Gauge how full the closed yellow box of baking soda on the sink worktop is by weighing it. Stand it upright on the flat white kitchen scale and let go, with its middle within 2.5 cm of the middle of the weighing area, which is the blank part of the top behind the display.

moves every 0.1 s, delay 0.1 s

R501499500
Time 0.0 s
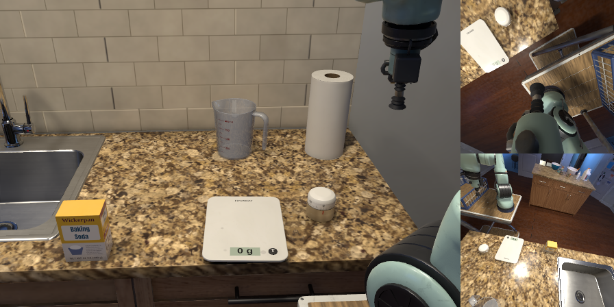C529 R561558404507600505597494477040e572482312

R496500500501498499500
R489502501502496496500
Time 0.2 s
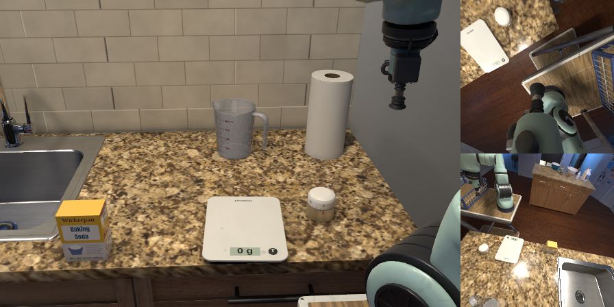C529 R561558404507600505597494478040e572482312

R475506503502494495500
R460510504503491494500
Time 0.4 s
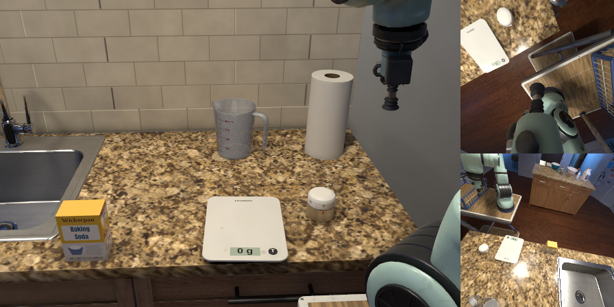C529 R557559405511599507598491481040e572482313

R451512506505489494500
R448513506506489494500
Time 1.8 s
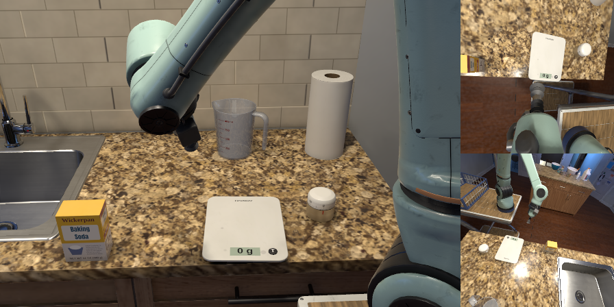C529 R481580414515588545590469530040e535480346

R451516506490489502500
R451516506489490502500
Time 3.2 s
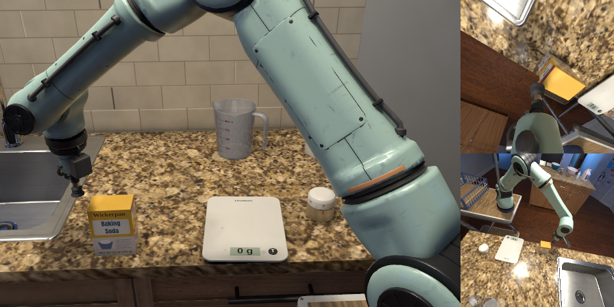C529 R425608421500600500564500576040e499509387

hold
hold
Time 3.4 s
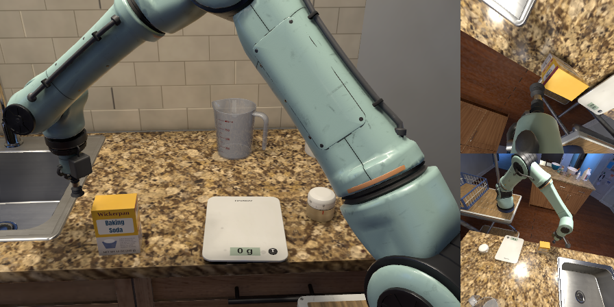C529 R425608421500600500564500576040e499509387

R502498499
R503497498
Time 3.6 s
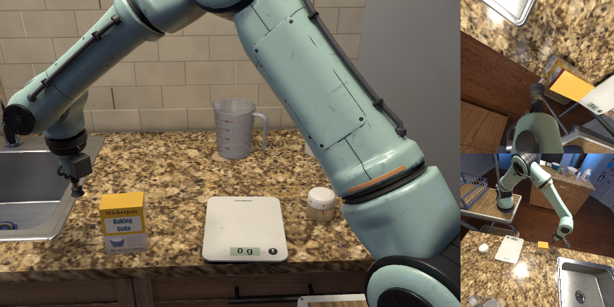C529 R425608421500600500565500576040e499509387

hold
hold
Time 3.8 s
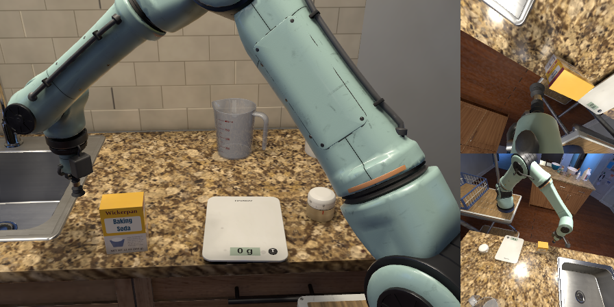C529 R426608421500600500565500576040e499509386

hold
R508498501500499500460
R515498504
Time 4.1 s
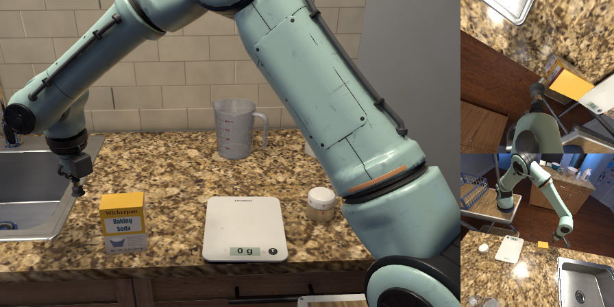C529 R426608421500600500564500577040e499509386

R523498507500500500500
R529499509
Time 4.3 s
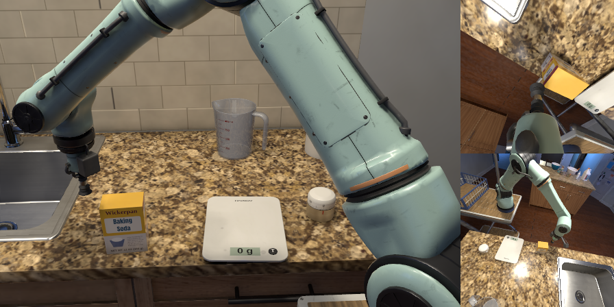C529 R430608422500600500564500577000e501508386

R532502510
R530506509
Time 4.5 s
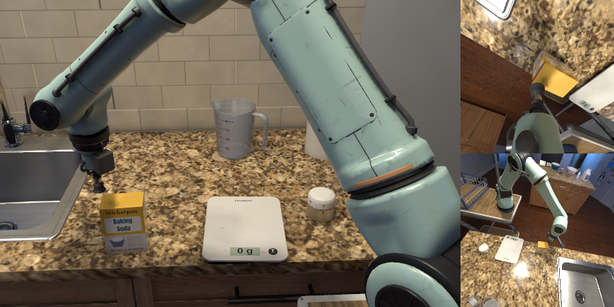C529 R437608424500600500564500577000e505505387

R520512506
R510518502
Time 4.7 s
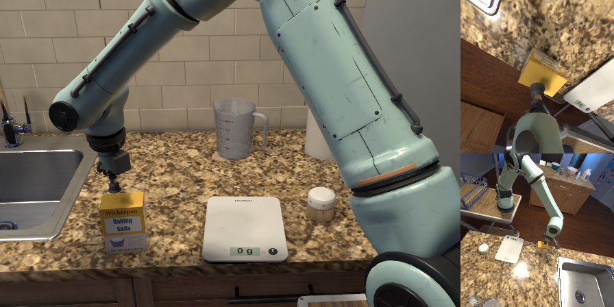C529 R441610426500600500564500577000e508504387

R505516500
R502509500
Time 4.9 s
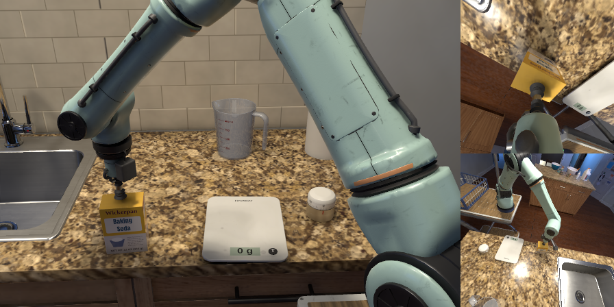C529 R444615427500600500564500577000e507505389

hold
hold
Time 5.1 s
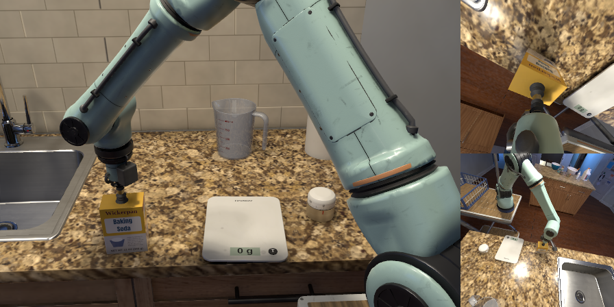C529 R444616427500600500564500577000e507506389

R501495499
R501490499
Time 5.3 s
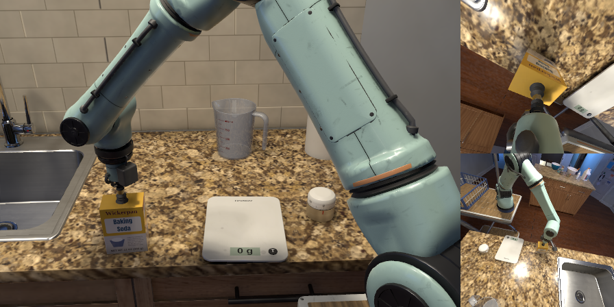C529 R444616427500600500564500577000e507506390

R503481500
R504474501
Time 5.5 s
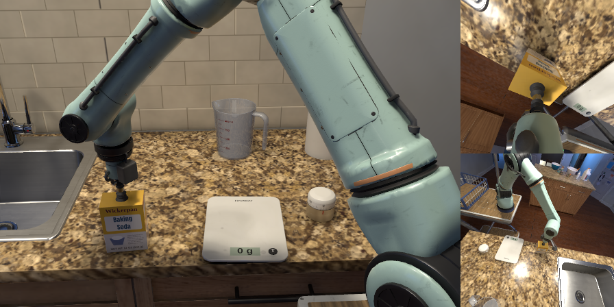C529 R444614427500600500564500577000e507505389

R506475501
R506482501
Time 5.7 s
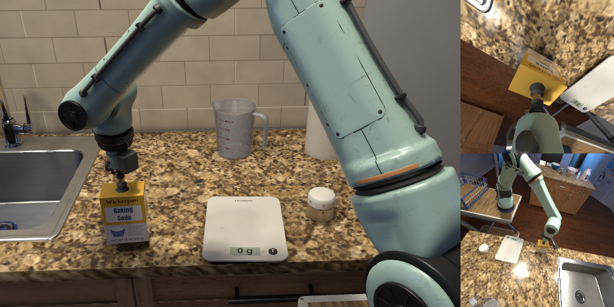C529 R445608427500600500564500577000e510503388

R504491500
R502496500
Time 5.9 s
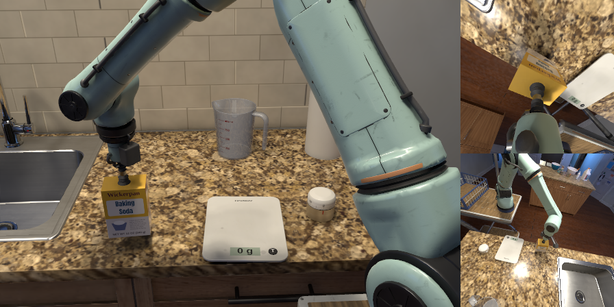C529 R446606427500600500564500577000e512501387

hold
hold
hold
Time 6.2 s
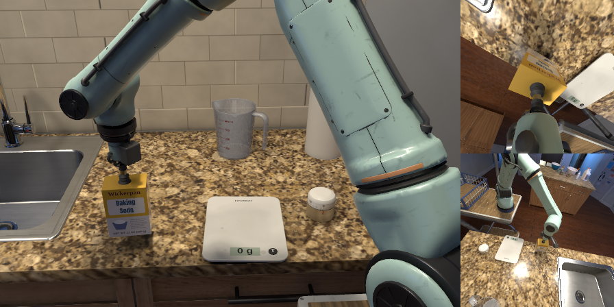C529 R446606427500600500564500577000e512501386

hold
hold
R500498500
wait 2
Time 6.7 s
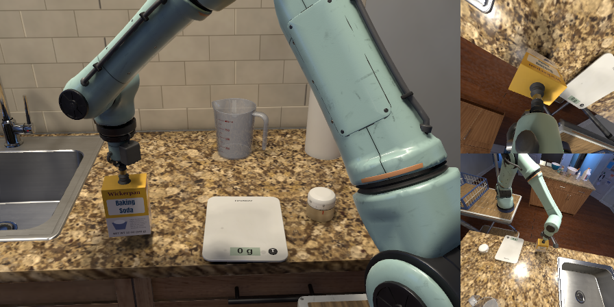C529 R446606428500600500564500577000e512501386

hold
R508497501500503500500
R517495503500505500500
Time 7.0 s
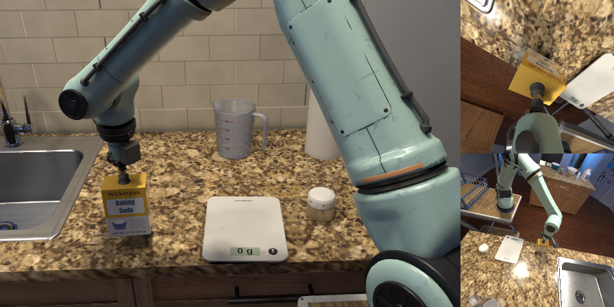C529 R446606428500600500564500576000e512501387

R530493506500508500500
R541492509500510500500
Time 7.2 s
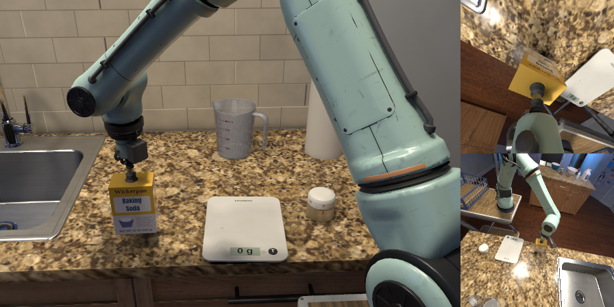C529 R451605429500600500568500573000e514500386

R547491511500511500500
R547493511500512500500
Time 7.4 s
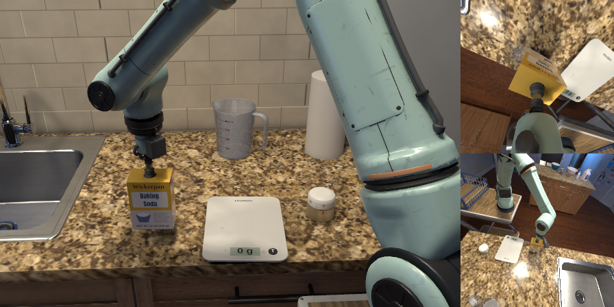C529 R461603431500600500574500567000e518497384

R547494511500512500500
R547494511500511500500
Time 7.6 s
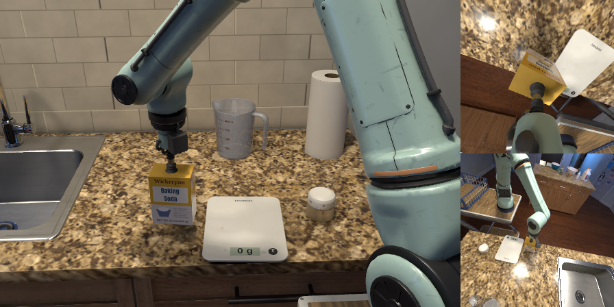C529 R471602433500600500580500560000e523494383

R547495510500511500500
R547497510500511499500
